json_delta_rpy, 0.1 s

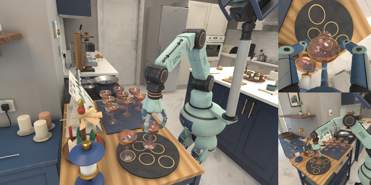R 479 249 154, 0 0 -100, -22 98 0, 79, tips 0 -51 147, 40 21 146, -39 22 147. Base. Camera 792 816 585, -36 -85 -38, -93 37 6

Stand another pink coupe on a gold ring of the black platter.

{"arm": {"position": {"x": 7.2, "y": 13.9, "z": -2.3}, "rotation": {"roll": 0.0, "pitch": -0.2, "yaw": -0.1}, "grip": 0.45}}
